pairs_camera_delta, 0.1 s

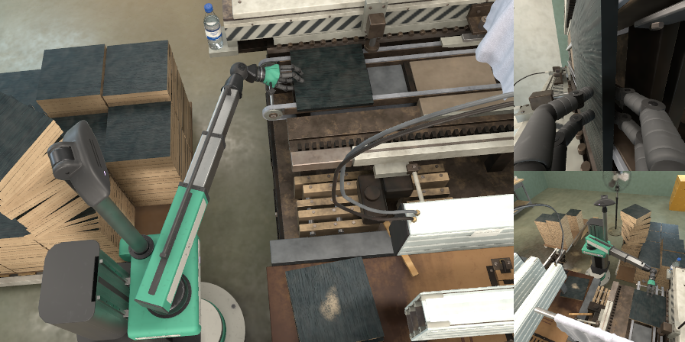R 169 -368 1973, 96 7 27, -27 45 85, 15, tips 18 -15 147, 18 17 147, -18 16 147, -18 -14 147. Camera 1867, -7 -45 -89

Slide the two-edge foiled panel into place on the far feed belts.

position x=+0 y=+0 z=+0 grip=-15 thumb thumb_x=+0 thumb_y=+24 thumb_z=-11 index index_x=+0 index_y=-33 index_z=-17 middle middle_x=+0 middle_y=-32 middle_z=-17 ring ring_x=+0 ring_y=+30 ring_z=-17
